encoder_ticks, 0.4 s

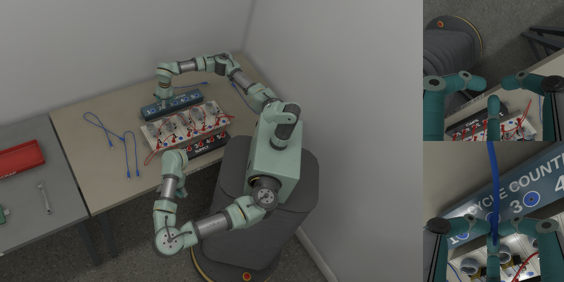R joints 83 50 -87 80 -127 105 17, 557 -365 66, 0 0 -100, -94 34 0, 7, tips 0 -13 131, 10 8 131, -7 4 129. L joints 91 42 -76 128 -125 126 78, 383 168 186, 0 0 -100, 81 58 0, 24, tips 0 20 133, 17 -10 132, -17 -10 133. Torso joints 378. Base. Camera 252 846 1540, 1 -58 -81, -98 -18 11
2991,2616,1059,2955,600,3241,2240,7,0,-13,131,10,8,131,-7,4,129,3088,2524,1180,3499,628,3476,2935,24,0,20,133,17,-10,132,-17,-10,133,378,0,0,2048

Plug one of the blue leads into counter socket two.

3000,2618,1057,2956,600,3249,2235,12,0,-15,131,12,9,131,-9,5,129,3088,2524,1181,3500,628,3476,2935,24,0,20,133,17,-10,133,-18,-10,133,378,0,0,2048
